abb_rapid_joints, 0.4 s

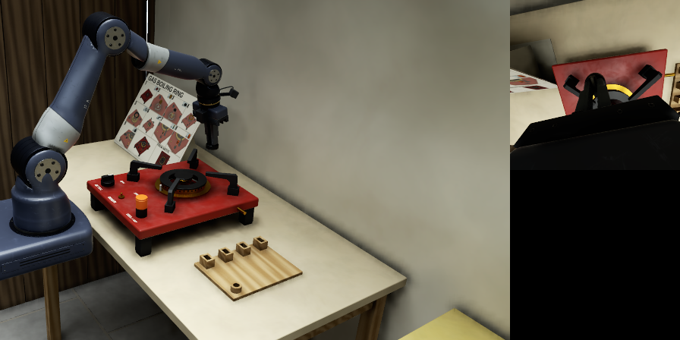R joints 0 35 71 1 63 -9, 600 5 212, 18 2 -98, 14 -99 0, 11. Torso joints 529. Base. Camera -394 -1350 870, 60 69 -41, 78 -62 9
MoveAbsJ [0.1,35.4,71.5,1.4,62.8,-8.6], vmax, fine, tool0;
g_MoveTo 10.8;
Set_torso [529.2];
Set_base [0.0,0.0,0.0];

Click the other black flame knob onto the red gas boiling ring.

MoveAbsJ [0.2,19.2,94.9,0.8,55.8,-4.9], vmax, fine, tool0;
g_MoveTo 0.0;
Set_base [0.1,-0.1,0.0];
